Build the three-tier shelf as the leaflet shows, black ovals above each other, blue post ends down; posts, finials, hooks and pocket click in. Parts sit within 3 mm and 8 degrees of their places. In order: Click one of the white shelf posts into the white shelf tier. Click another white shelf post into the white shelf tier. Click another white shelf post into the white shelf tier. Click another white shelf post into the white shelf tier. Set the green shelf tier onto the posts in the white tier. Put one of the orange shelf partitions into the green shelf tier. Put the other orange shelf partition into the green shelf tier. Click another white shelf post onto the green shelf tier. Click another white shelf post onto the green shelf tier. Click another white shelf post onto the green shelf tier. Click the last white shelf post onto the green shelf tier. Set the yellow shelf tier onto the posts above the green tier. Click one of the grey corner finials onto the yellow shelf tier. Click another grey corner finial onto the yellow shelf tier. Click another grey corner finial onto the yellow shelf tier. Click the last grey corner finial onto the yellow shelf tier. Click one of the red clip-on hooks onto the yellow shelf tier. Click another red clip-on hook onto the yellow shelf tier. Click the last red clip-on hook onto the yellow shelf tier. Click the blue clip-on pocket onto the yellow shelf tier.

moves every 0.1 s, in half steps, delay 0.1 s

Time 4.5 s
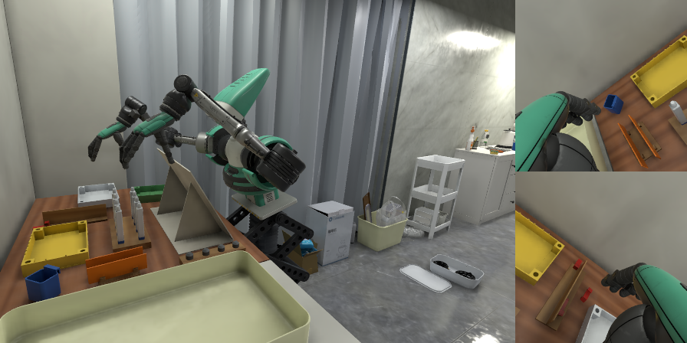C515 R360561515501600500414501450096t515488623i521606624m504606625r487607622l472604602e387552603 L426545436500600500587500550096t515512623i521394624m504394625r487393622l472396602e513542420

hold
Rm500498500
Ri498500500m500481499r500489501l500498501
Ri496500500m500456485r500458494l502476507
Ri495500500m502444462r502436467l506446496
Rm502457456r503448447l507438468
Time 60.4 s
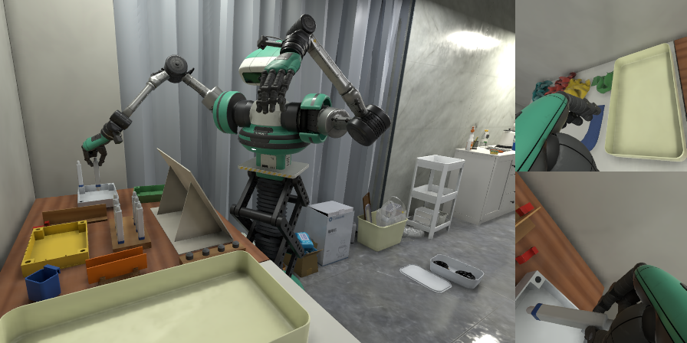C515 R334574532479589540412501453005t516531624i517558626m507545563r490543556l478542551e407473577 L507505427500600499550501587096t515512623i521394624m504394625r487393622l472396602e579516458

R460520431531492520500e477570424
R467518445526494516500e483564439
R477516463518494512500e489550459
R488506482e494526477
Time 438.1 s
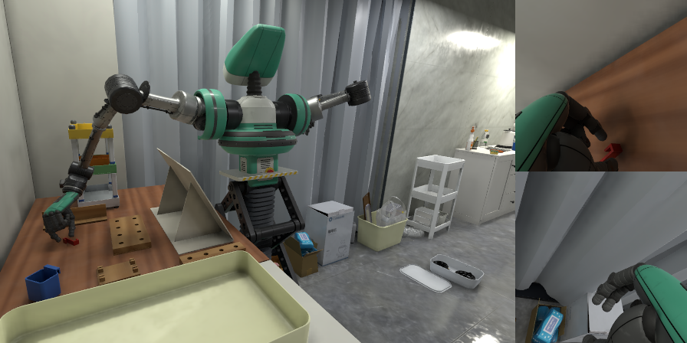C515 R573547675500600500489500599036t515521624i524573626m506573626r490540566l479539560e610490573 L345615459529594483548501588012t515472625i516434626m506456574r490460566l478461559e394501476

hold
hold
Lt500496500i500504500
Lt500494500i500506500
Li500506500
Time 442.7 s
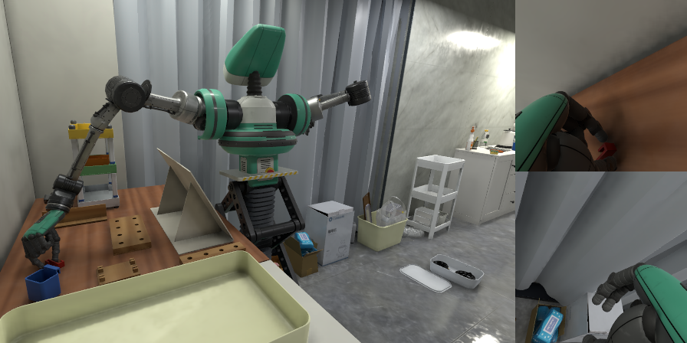C515 R574547675500600500489500599036t515521624i524573626m506573626r490540566l479539560e610490573 L354617427529594482548501588012t515471625i516434625m507455567r490460559l478461554e397501473

Lm500500505r500500502l500500502
Lr500500502
L499500502497502492500r500500502l500500502
L497500501492502485500r500500502
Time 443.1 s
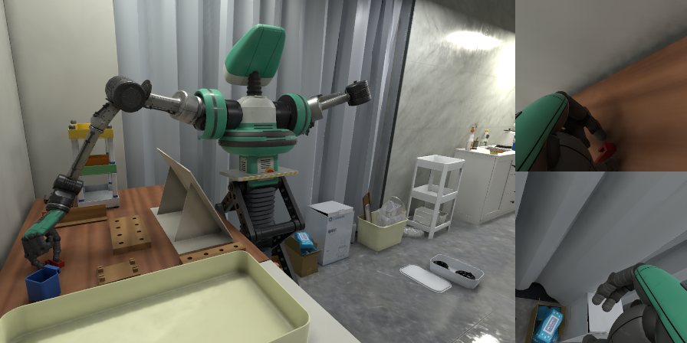C515 R574547675500600500489500599036t515521624i524573626m506573626r490540566l479539560e610490573 L354617427529594482548501588013t514473624i515434625m507456573r490460563l478461557e397501473

L495502502489502477500m499500501r500500502l501500502
L494502504485504471500r500500502
L493502505484504468500
L496502505482504467500
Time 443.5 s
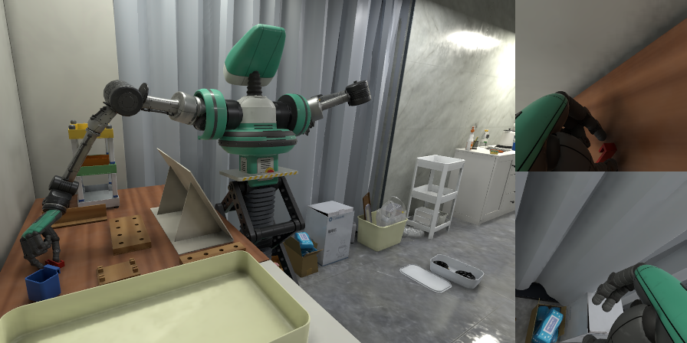C515 R574547675500600500489500599036t515521624i524573626m506573626r490540566l479539560e610490573 L354617427542587475550500587013t515473624i515434625m506456574r490460565l479461559e393505476

L496502505482502467500
L496504505482502467500
L494504504483502470500
L496504503482502472500
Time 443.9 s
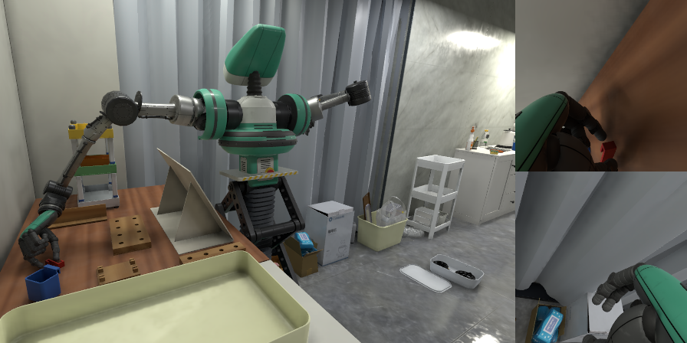C515 R574547675500600500489500599036t515521624i524573626m506573626r490540566l479539560e610490573 L353617427560572465552499586013t515473624i515434625m506456574r490460566l479461559e387514482

L496502503486502478500
L499502502490500484500
hold
L500500500497500496500
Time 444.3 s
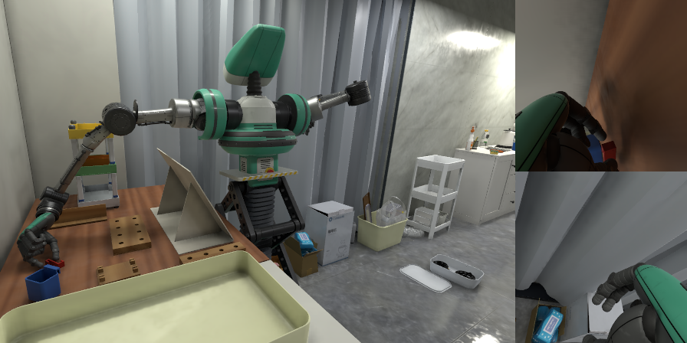C515 R573547675500600500489500599036t515521624i524573626m506573626r490540566l479539560e610490573 L353617428570558459552498585013t515473624i515434625m506456574r490460566l479461559e384522487

hold
hold
hold
L499500497500494500500
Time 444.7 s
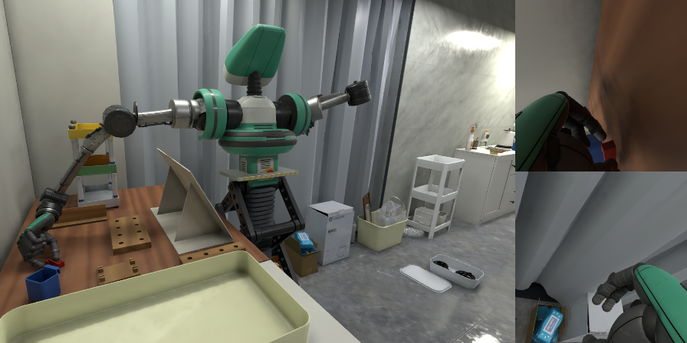C515 R574547675500600500489500599036t515521624i524573626m506573626r490540566l479539560e610490573 L353617428571556458552498586013t515473624i515434625m506456574r490460566l479461559e383523488

L499500497501486503500
L499500497501484503500
L498500499501486503500
L498500499500492500500
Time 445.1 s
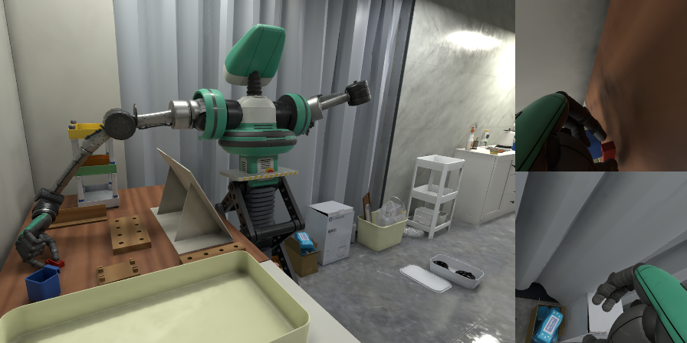C515 R574547675500600500489500599036t515521624i524573626m506573626r490540566l479539560e610490573 L353617427574557464545498590013t515473624i515434625m506456574r490460566l479461559e383526489

hold
hold
Lt500497500i500503500
Lt500494500i500505500
Li500505500
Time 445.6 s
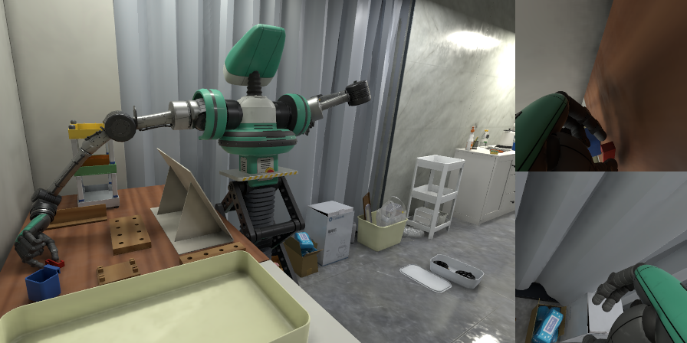C515 R574547675500600500489500599036t515521624i524573626m506573626r490540566l479539560e610490573 L353617427575557466542498591012t515472624i515434626m506456574r490460566l479461559e382528490

Lt500495500i500506500
Lt501495500i501506500
Lt501495500i501506500
Lt500495500i501506500
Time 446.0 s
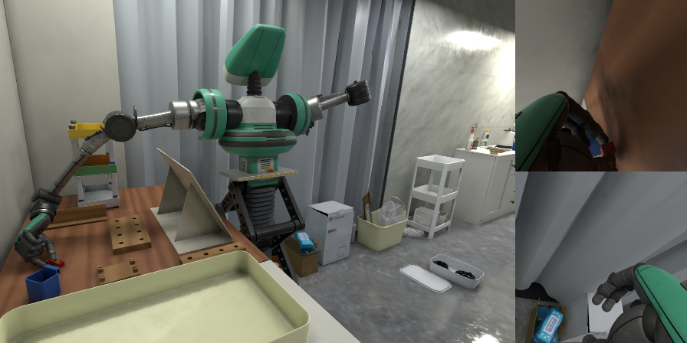C515 R574547675500600500489500599036t515521624i524573626m506573626r490540566l479539560e610490573 L353617427575557466542498591002t515466625i516441626m506456574r490460566l479461559e382528490

Lt500497499i500504499
Lt500493497i501508497m500500498r500500498l500500498
Lt501490496i502511495m501500497r500500497
Li502510496l501500497
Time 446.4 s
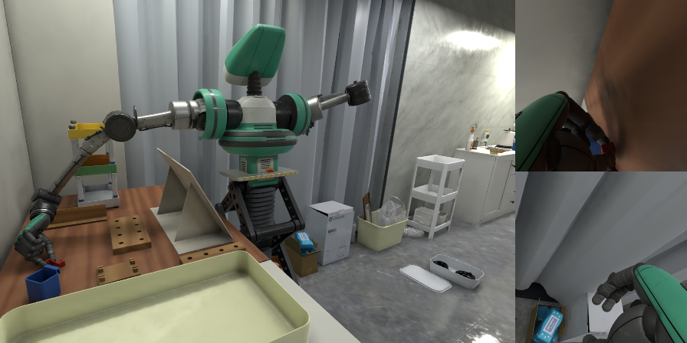C515 R574547675500600500489500599036t515521624i524573626m506573626r490540566l479539560e610490573 L353617427575557466542498591000t515465625i516443626m506456574r490460566l479461559e382528490

Lt502488497i502511497m500500497r500500497
Lm500500497r500500497l501499497
Lm500500497
Li501511496m500500497r500500497l500500498
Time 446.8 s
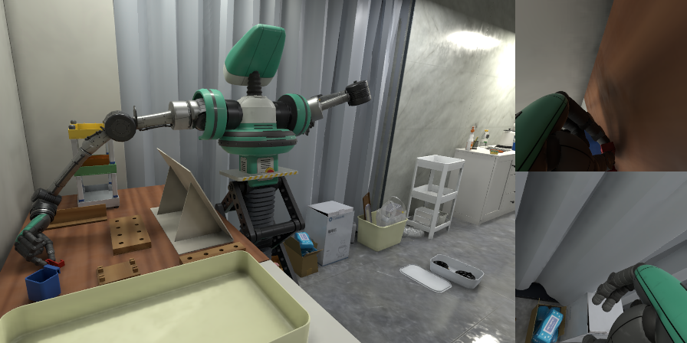C515 R574547675500600500489500599036t515521624i524573626m506573626r490540566l479539560e610490573 L353617427575557466542498591000t515464624i516443626m506456570r490460562l479461556e382528490

Lm500500497l500500498
L501488498m500500497r500499497l500500498
L500466500
L500438500501500503500i502511496m500500497r500499498l500499498
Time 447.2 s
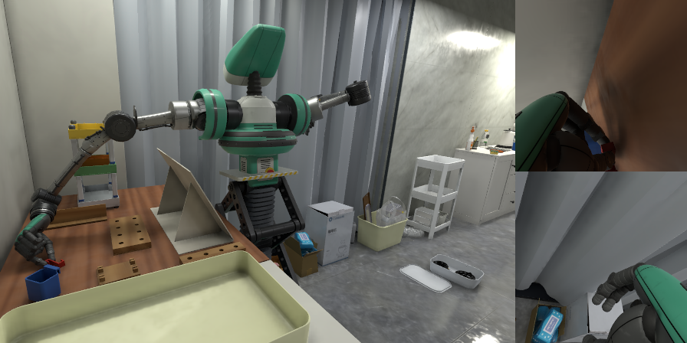C515 R573547675500600500489500599036t515521624i524573626m506573626r490540566l479539560e610490573 L353616427575557466542498591000t515464625i516444626m506456566r490460559l479460553e382527490

L499416502504502506500
L497398507506504512500e549404435
L491386514507504514500m500499498r500499499l500499499e561406438
L488382521508504515500
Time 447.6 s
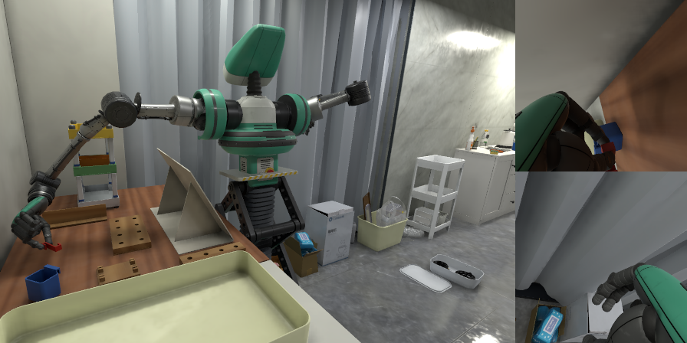C515 R573547675500600500489500599036t515521624i524573626m506573626r490540566l479539560e610490573 L352604428572560466544498590000t515464625i516444626m507456564r490459557l478459551e388511480

L484384528509504513500
L480388537509506513500r499499499
L477392544508506515500e549444481
L475396552510504516500e547454485
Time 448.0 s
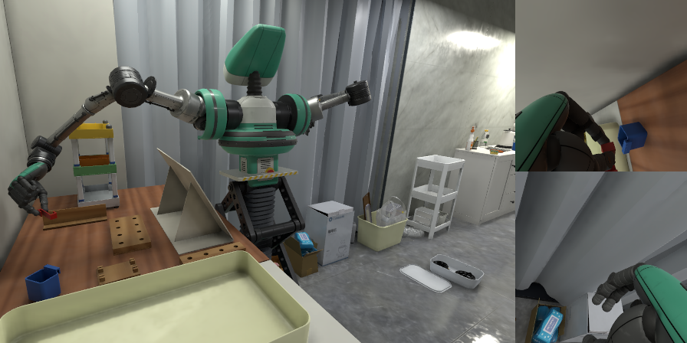C515 R574547675500600500489500599036t515521624i524573626m506573626r490540566l479539560e610490573 L349578434563570467548499588000t515464625i516444626m507455562r490458556l478459551e400495472

L475400561512504517500e540462490
L474406568512506517500e533468496
L474410574512506517500e526472497
L475416579512506517500e521478499
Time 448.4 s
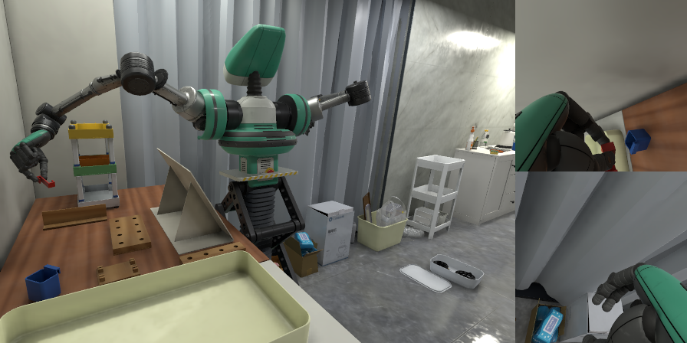C515 R574547675500600500489500599036t515521624i524573626m506573626r490540566l479539560e610490573 L343558445552580469552499586000t515464625i516444626m507455562r490457556l478458551e409486470

L477420584514506518500e515482501
L480428588514508518500e513488502
L480430592516508519500
L483434596516508519500
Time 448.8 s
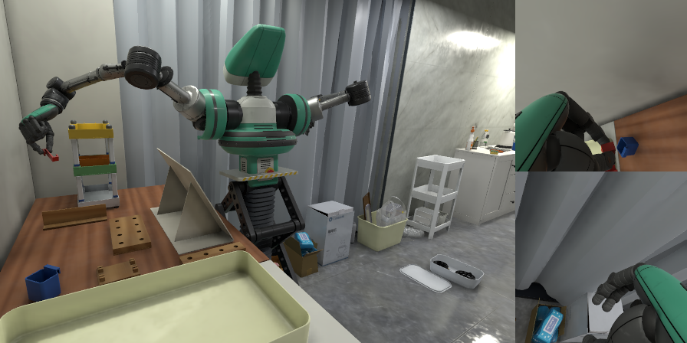C515 R574547675500600500489500599036t515521624i524573626m506573626r490540566l479539560e610490573 L338542462539588474556499583000t515464625i516444626m507455562r490457556l478458551e413482470

L487438598516508519500
L487444600517508519500
L490448604517508519500e489504504
L494452606519508520500
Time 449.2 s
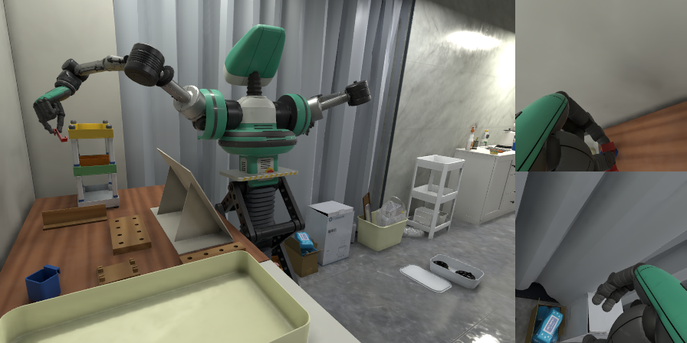C515 R574547675500600500489500599036t515521624i524573626m506573626r490540566l479539560e610490573 L334529482525595482561499579000t515464625i516444626m507455562r490457556l478458551e413480471

L496456605519508520500
L500460606519508520500
L501462609521510521500
L505466611521510521500
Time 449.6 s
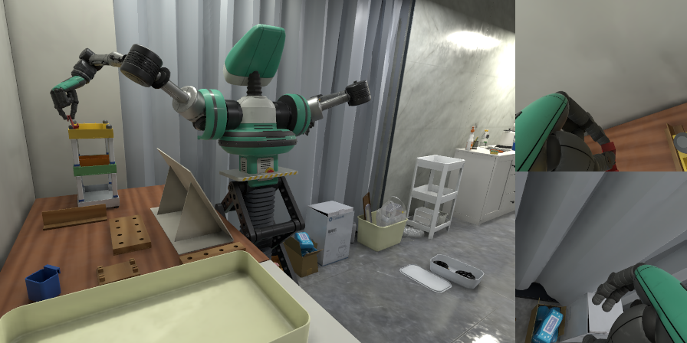C515 R574547675500600500489500599036t515521624i524573626m506573626r490540566l479539560e610490573 L333521501512599491565499576000t515464625i516444626m507455562r490457556l478458551e410481473

L506472612523510522500
L509478611523510522500
L511482612525510523500e469516514
L513486612525512521500
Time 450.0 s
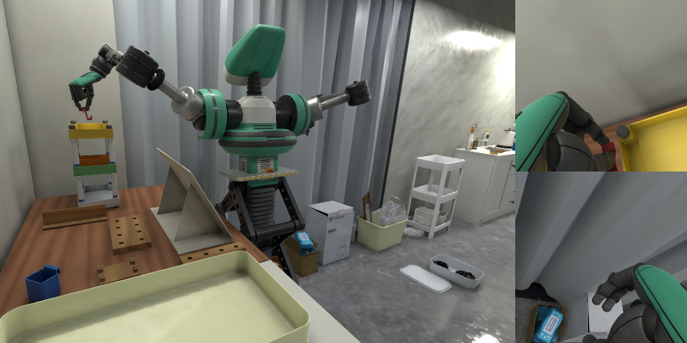C515 R574547675500600500489500599036t515521624i524573626m506573626r490540566l479539560e610490573 L333514527494600507571499570000t515464625i516444626m507455562r490457556l478458551e406482475

L515494613525512521500
L515504612525510521500
L515516612527510522500
L512532601529512523500
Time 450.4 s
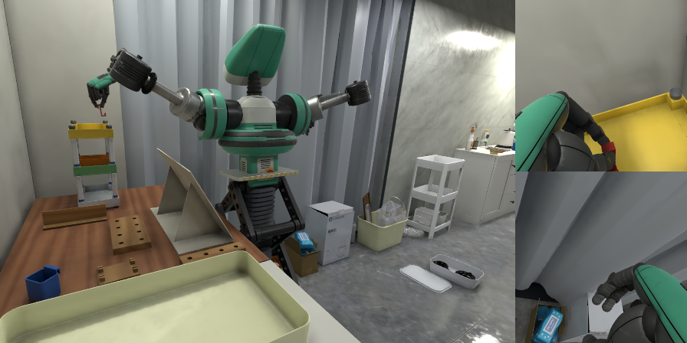C515 R574547675500600500489500599036t515521624i524573626m506573626r490540566l479539560e610490573 L335512548482596522576499565000t515464625i516444626m507455562r490457556l478458551e399485479

L507554583527512522500
L500562555524510518500
L493560528520508514500
L492542507514506509500
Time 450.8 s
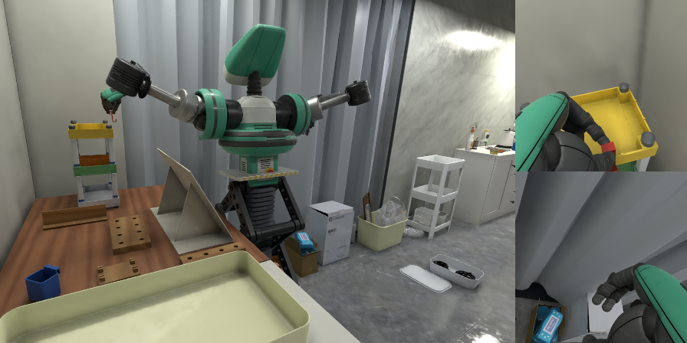C515 R574547675500600500489500599036t515521624i524573626m506573626r490540566l479539560e610490573 L337521569470586542581500558000t515464625i516444626m507455562r490457556l478458551e394489482

L496520498
hold
hold
hold
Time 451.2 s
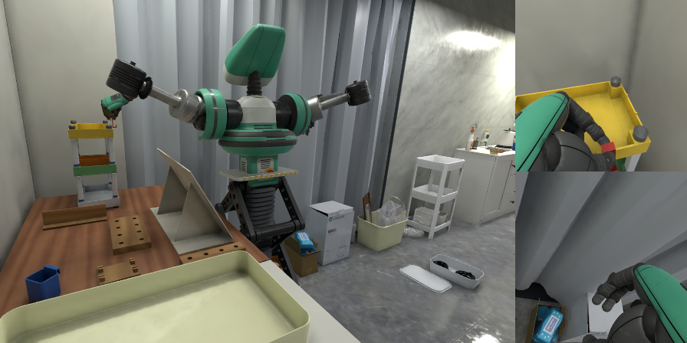C515 R574547675500600500489500599036t515521624i524573626m506573626r490540566l479539560e610490573 L336527570468582548583500556000t515464625i516444626m507455562r490457556l478458551e396490480

L495504497494500495500
L491506496485500489500
L488508497479502483500
L487508496477502483500
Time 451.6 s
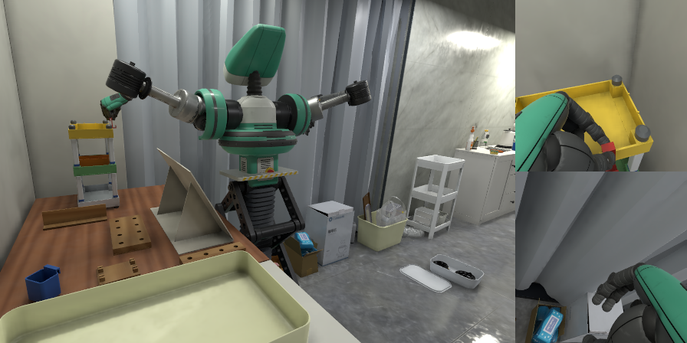C515 R574547675500600500489500599036t515521624i524573626m506573626r490540566l479539560e610490573 L335527570470584546583499556000t515464625i516444626m507455562r490457556l478458551e394490481

L488512497483502485500
L495514497489500490500
L498514499493500497500
L500516500495500502500
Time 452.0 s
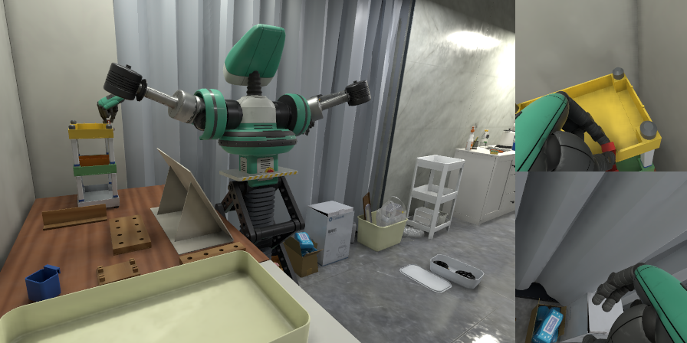C515 R573547675500600500489500599036t515521624i524573626m506573626r490540566l479539560e610490573 L333530568480592534583498556000t515464625i516444626m507455562r490457556l478458551e390492485

L500516500
L499514502498500504500
L498508504498500504500
L498504504499500506500
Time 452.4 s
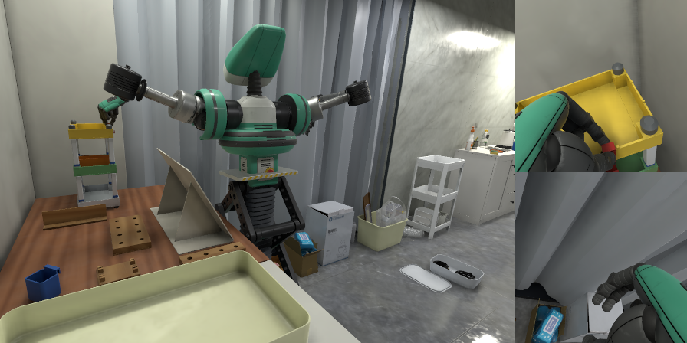C515 R574547675500600500489500599036t515521624i524573626m506573626r490540566l479539560e610490573 L333533568479593531583500556000t515464625i516444626m507455562r490457556l478458551e389492486

L499502502503500508500t503488496i501510496
L500502500509500509500e509502486
L501502498517500510500
L504504497521500512500
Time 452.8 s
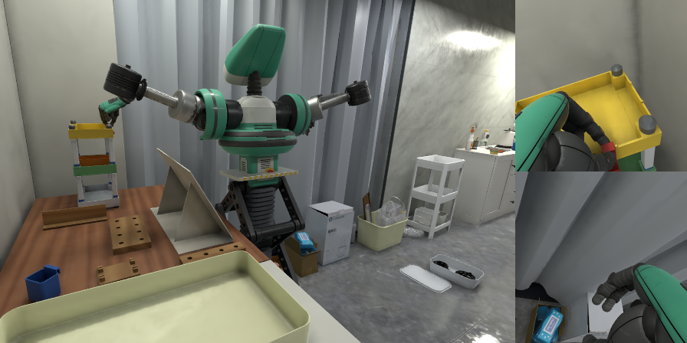C515 R574547675500600500489500599036t515521624i524573626m506573626r490540566l479539560e610490573 L333534569475591533583503556000t515464625i516444626m507455562r490457556l478458551e390492485

L502504496517500510500
L502504496511500505500
hold
hold
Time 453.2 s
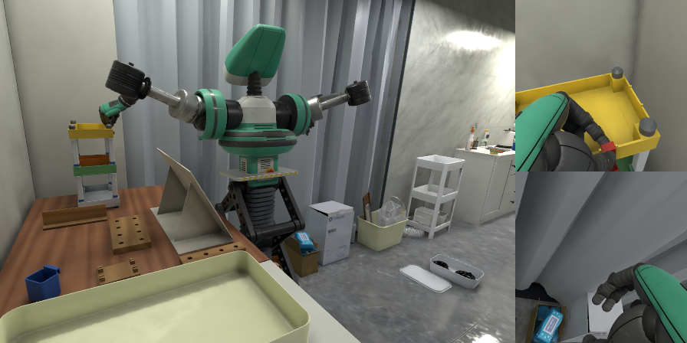C515 R574547675500600500489500599036t515521624i524573626m506573626r490540566l479539560e610490573 L333534569469584543583502556000t516464625i516444625m507455562r490457556l478458551e394491481

hold
hold
L502510496t501485495i502513495m500500501r500500501l500500501
L503518493t503474489i505524489m500501502
L503524490t504463481i507534481
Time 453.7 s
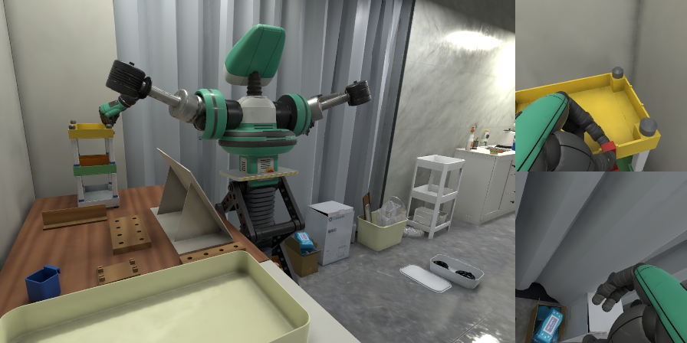C515 R574547675500600500489500599036t515521624i524573626m506573626r490540566l479539560e610490573 L333534569469584544583502556000t517464625i516444625m507455562r490457556l478458551e394490481

L503530490t503463480i507534480
L502528492m500499499r500499499
L499526493t501464481i507535480
Li507535479l501500499
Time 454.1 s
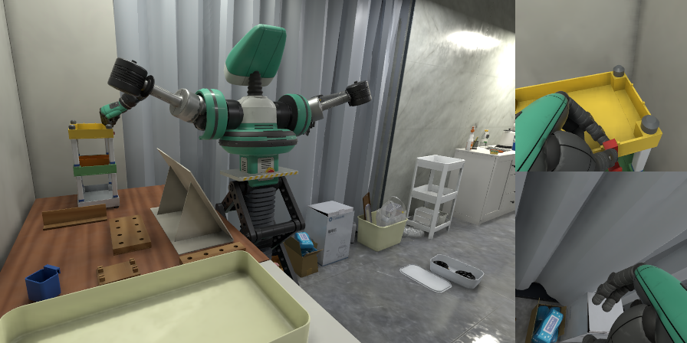C515 R574548675500600500489500599036t515521624i524573626m506573626r490540566l479539560e610490573 L334536568467583545583503556000t520463624i517445625m507456564r490457557l478458552e396489480

hold
hold
L499512497
L497500501
L496492505
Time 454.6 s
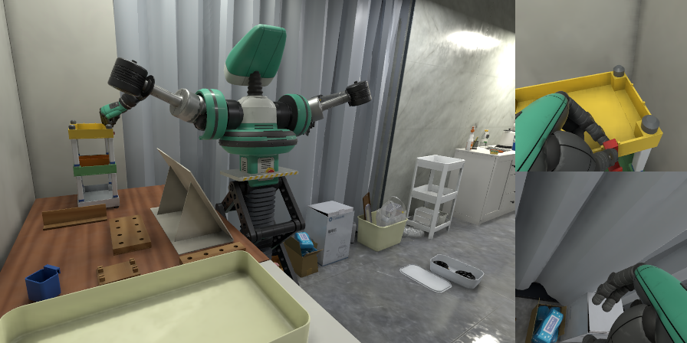C515 R574548675500600500489500599036t515521624i524573626m506573626r490540566l479539560e610490573 L334535568468583544583503556000t520463624i517445625m507455563r490457556l478458551e396489480

L496486505
hold
L500490500
hold
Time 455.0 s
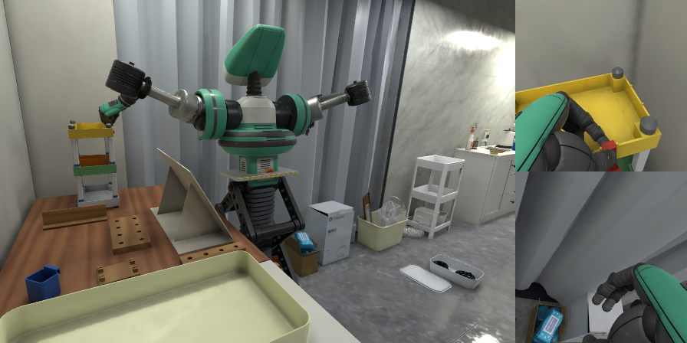C515 R573547675500600500489500599036t515521624i524573626m506573626r490540566l479539560e610490573 L333534568469584544583502556000t517463624i516445625m507455563r490457556l478458551e395490481

L500498500
Lt504464481
hold
hold
L502504501t505460477i509539475
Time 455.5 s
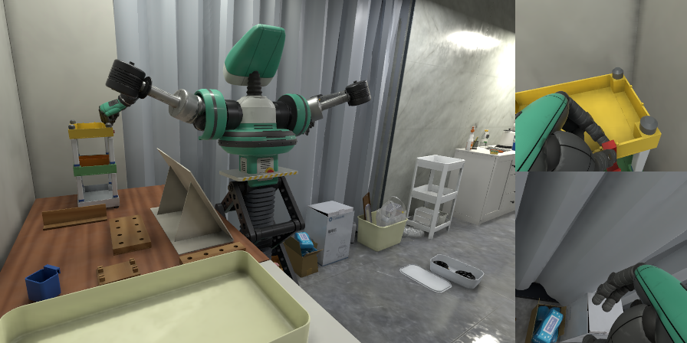C515 R573547675500600500489500599036t515521624i524573626m506573626r490540566l479539560e610490573 L333533569469584544583502556000t518463624i516445625m507455563r490457556l478458551e395490481

L500508500t503468484i506531483
Lt501488496i502511496
L500502500t500501500i500499500
Lt500501500i500499500
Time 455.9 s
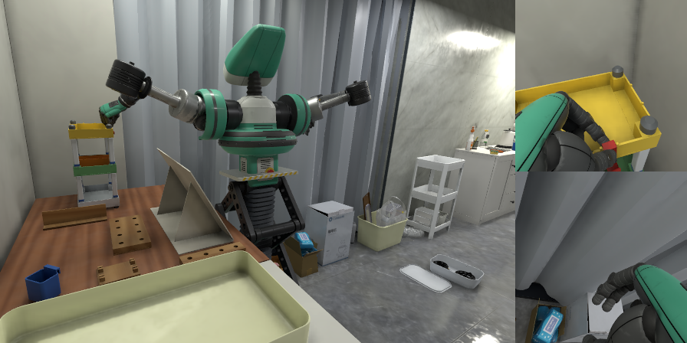C515 R574547675500600500489500599036t515521624i524573626m506573626r490540566l479539560e610490573 L333535569469584544583502556000t518464624i516444626m507455563r490457556l478458551e394490481

Lt500502500i500498500
Lt500501500
Lt500505499i499495499m500500502r500501501l500501501
Lt499508499i499492499m500499504r500500503
Lt498506500i499493500m500501505r500501505l500501504
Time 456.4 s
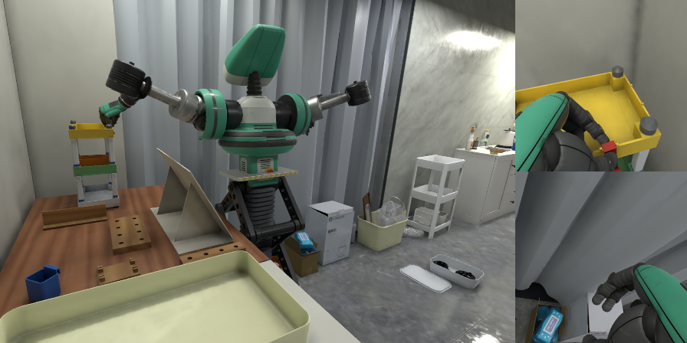C515 R574547675500600500489500599036t515521624i524573626m506573626r490540566l479539560e610490573 L333535569469584544583502556004t517467625i516441625m507455563r490457556l478459551e394490481

Lm500502507r500503505l500501504
Lr500502506l501501506
Lm500501505r500500503
Lr500499503l501501504
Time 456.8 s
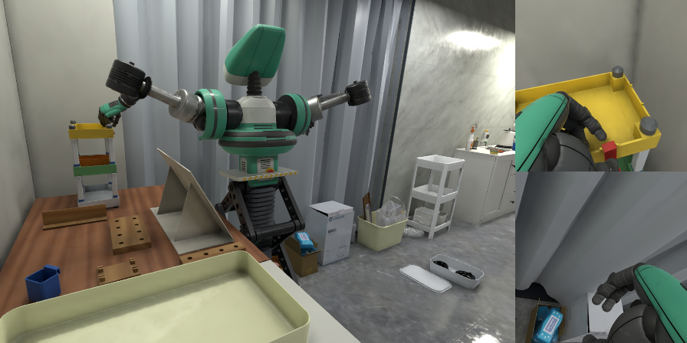C515 R574547675500600500489500599036t515521624i524573626m506573626r490540566l479539560e610490573 L333535569469584544583502556013t516473624i515434625m507457571r490460562l478460556e394490481

Lr500500502l500500502
Lm499500501
hold
L500484500t500499500i500501500
L500458500500498500500
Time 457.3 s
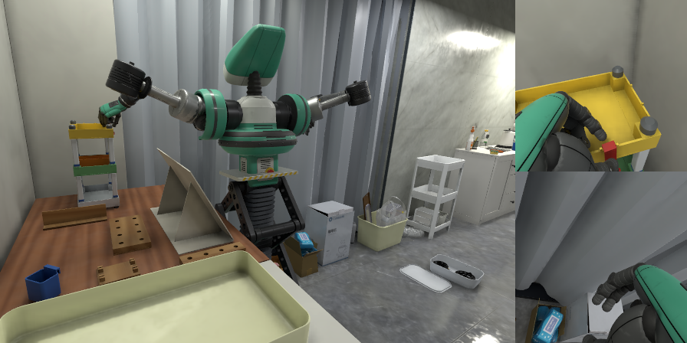C515 R574547675500600500489500599036t515521624i524573626m506573626r490540566l479539560e610490573 L333535569469584544583502556013t515473625i515434625m506457574r490459566l478461559e394490481

L501432489498490499500
L501416474497476496500
L502422450496466494500
L501442428496462494500e514484493
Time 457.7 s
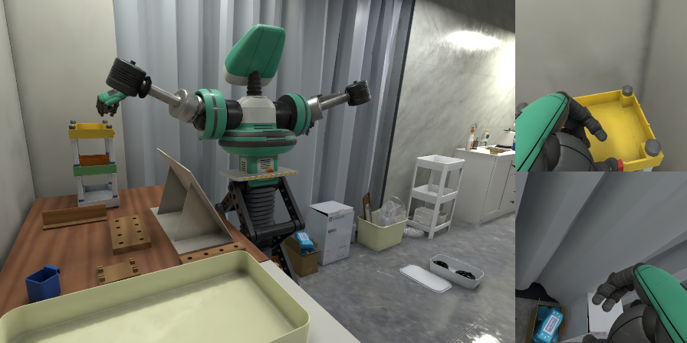C515 R574547675500600500489500599036t515521624i524573626m506573626r490540566l479539560e610490573 L333521565465585539576501564012t516472625i515434625m506457574r490459566l478461559e395489481

L501470410496460494500
L503492402496460494500
L504510400497460492500
L502520403497460492500
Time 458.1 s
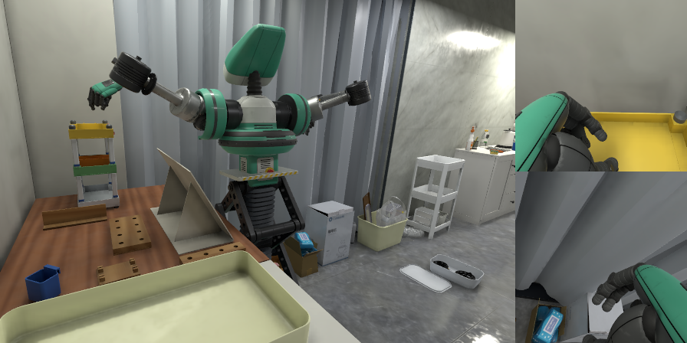C515 R574547675500600500489500599036t515521624i524573626m506573626r490540566l479539560e610490573 L334516547460588528556500583012t516472625i515434625m506457574r490459566l478461559e399485478

L503528406497460492500
L501532410497460492500
L502536412497460492500
L503538415499460493500
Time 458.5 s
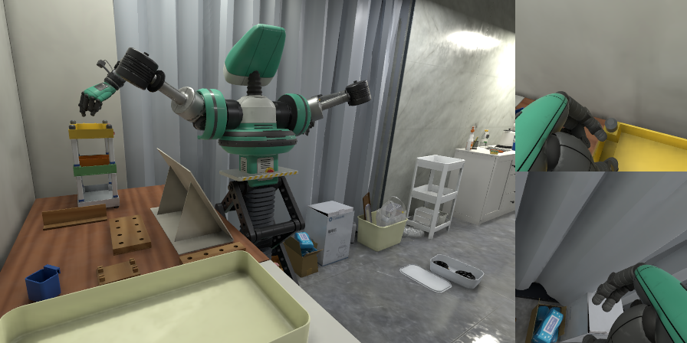C515 R574547675500600500489500599036t515521624i524573626m506573626r490540566l479539560e610490573 L334521528459590516532498595012t516472625i515434625m506457574r490459566l478461559e407483473

L504540418499460493500
L502542421499460493500e511504492
L501542423499460493500
L502546426502462492500
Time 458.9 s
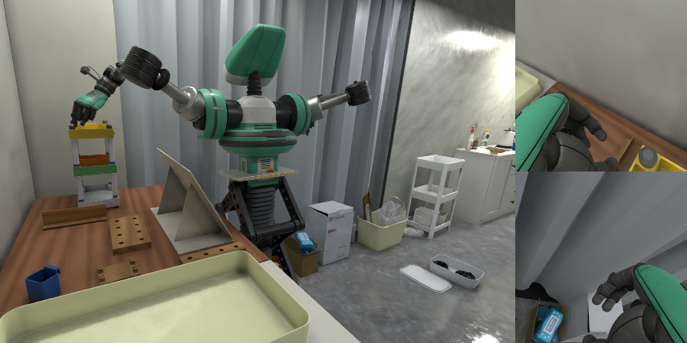C515 R574547675500600500489500599036t515521624i524573626m506573626r490540566l479539560e610490573 L335529513460592506508497600012t516472625i515434625m506457574r490459566l478461559e410482471

L501546428502462492500
L502548430503460495500
L503548433503460495500
L502548435503460495500
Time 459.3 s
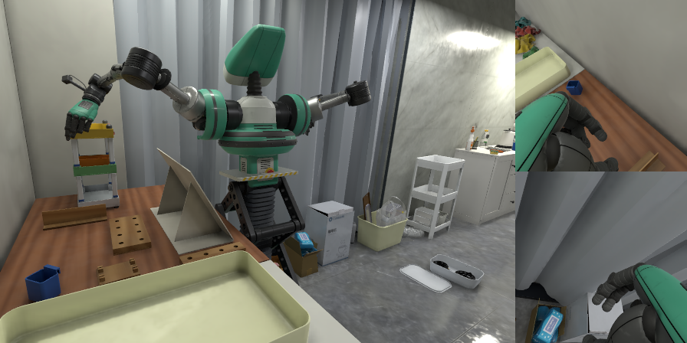C515 R574547675500600500489500599036t515521624i524573626m506573626r490540566l479539560e610490573 L336540496465594496477495597012t516472625i515434625m506457574r490459566l478461559e411483470

L502550436503462493500
L503552437503462493500
L504554440503462495500e486520498
L505556443504462495500
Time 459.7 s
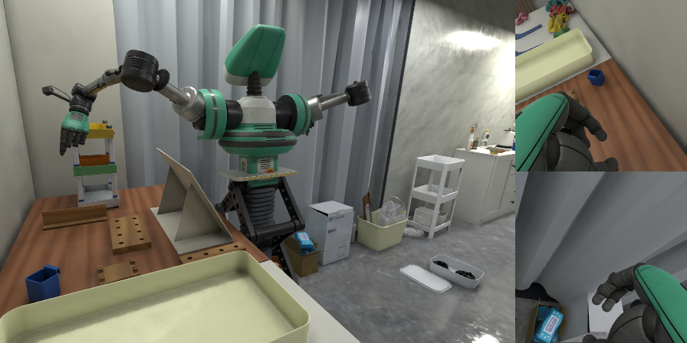C515 R574547675500600500489500599036t515521624i524573626m506573626r490540566l479539560e610490573 L336550482471595490451494587012t516472625i515434625m506457574r490459566l478461559e410485470

L504556446504460495500
L504558449504460495500
L505560453506462496500
L506562459505462498500
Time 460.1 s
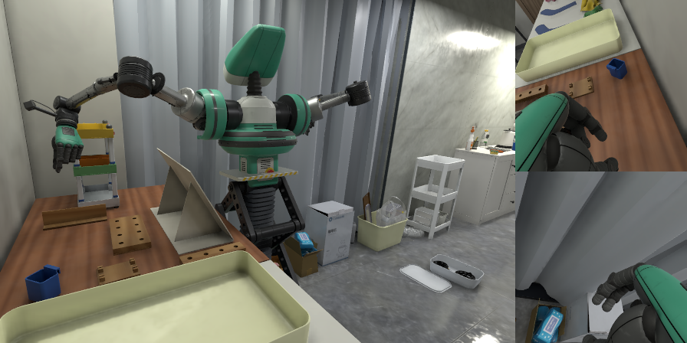C515 R574547675500600500489500599036t515521624i524573626m506573626r490540566l479539560e610490573 L338562471477596486429493570012t516472625i515434625m506457574r490459566l478461559e406489470

L508562464505462498500
L508566470505462498500
L509568480507462499500e476538504
L510568494507462499500e478538505
